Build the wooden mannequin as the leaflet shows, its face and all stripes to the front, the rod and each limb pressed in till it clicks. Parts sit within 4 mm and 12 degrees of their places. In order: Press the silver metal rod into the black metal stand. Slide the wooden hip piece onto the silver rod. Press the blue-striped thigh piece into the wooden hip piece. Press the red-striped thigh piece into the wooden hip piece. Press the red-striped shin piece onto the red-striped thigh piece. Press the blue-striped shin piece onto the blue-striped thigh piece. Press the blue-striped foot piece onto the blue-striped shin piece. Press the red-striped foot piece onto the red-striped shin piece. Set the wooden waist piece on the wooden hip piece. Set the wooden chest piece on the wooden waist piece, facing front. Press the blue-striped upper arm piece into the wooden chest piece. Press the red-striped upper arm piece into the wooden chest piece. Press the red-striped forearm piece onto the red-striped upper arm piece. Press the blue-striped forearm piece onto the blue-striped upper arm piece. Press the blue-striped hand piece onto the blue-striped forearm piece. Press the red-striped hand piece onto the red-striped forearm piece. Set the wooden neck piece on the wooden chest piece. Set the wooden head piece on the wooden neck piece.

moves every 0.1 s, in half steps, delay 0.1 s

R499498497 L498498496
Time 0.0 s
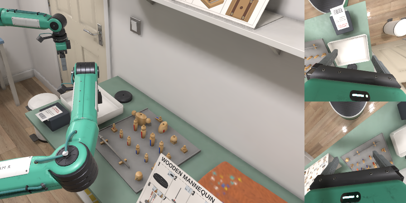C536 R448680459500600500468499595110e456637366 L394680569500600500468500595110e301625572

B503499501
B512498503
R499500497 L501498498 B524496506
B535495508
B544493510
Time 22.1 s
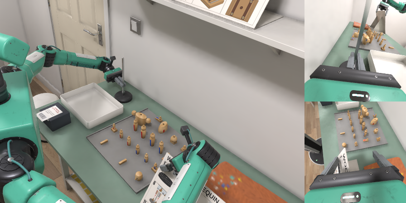C536 R529696428470575559581487557110e494664318 L469729598565523428426500433007e364680587

hold
hold
L499504498
L499512498e513502499
L499514498
L499512498
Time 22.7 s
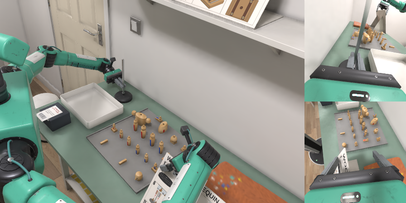C536 R529696428470575559581487557110e494664318 L469732598565523428426500433007e365680587

L499510498500500500500
L499512498
L499514498
L499516498
L499516498
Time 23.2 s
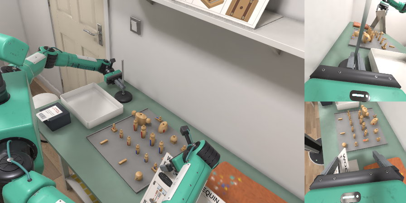C536 R529696428470575559581487557110e494664318 L469733598565522427426500433007e366681586

R496502502503500501500 L499514498
L499508498
L497500499
L497496499
L499492498
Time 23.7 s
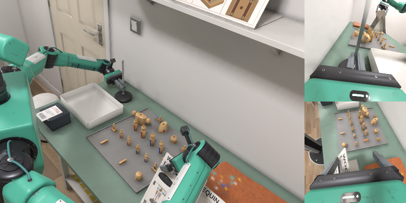C536 R529696428470575559581487557110e494664318 L469733598565522427426500433007e366681586

L499490498
hold
hold
R493496499 L499474498
R490490498 L499458498
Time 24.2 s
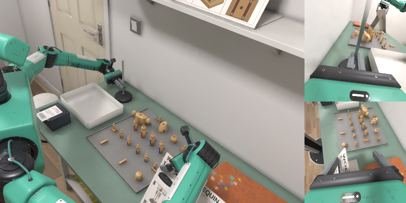C536 R529696428470575559581487557110e494664317 L469732598565524428426500433007e365680587

R488476497 L500442500
R489462494 L500438500
R493462494 L504434503
R497472495 L505440506
R498476496 L498446496
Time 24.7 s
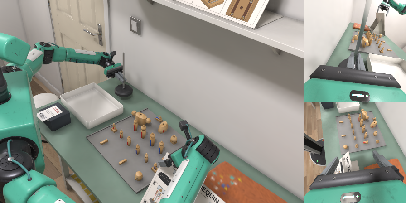C536 R527689428470575559581487557110e493662317 L469720599565524428426500433007e362676588

R498472496 L485450483
R497464495 L464444466
R497456495 L445436453
R497450495 L435434442
R500448496 L431438437
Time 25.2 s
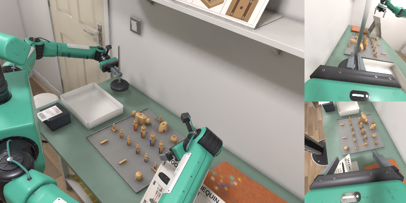C536 R527680428470575560581487557110e494660318 L462708592565524428426500433007e350670588

R503448496 L429446434
R504448498 L427454433
R502454499 L431470437
R502460499e509482515 L439484445
R502468499e507482510 L453498456e460486486
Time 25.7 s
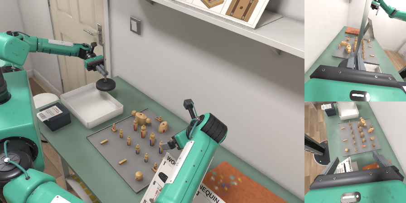C536 R528668428470575559581487557110e496656320 L445698576565524428426500433007e327661583

R500476500 L467502467e474496488
L481502483e489504496
Le500500500
hold
R499498494
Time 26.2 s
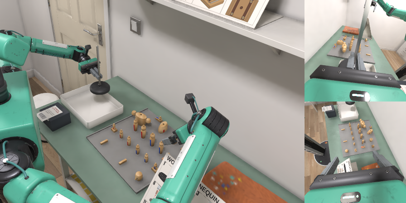C536 R529664429470575559581487557110e496653322 L439700571565524428426500433007e320658580

hold
hold
R497498495 L497490495496500497500
R497498493
L496492495
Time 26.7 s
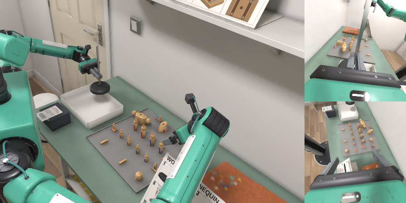C536 R529664429470575559581487557110e496653322 L439700571565523428426500433007e320658580

R497498493 L496492497
R497498495
hold
hold
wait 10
B498493500
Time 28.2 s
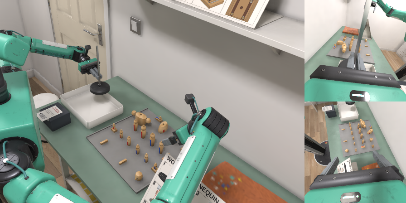C536 R528664428470575559581487557110e496653321 L439700571565523427426500433007e320658580

B495480500
B491466500
B489454500
B486445499
B485440499
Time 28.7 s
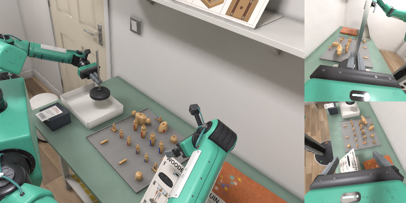C536 R531664412470575559581487557110e497653308 L442699555565523427426500433007e322658567

B485440500
B486443500
B487449500
B489460499
B493472500
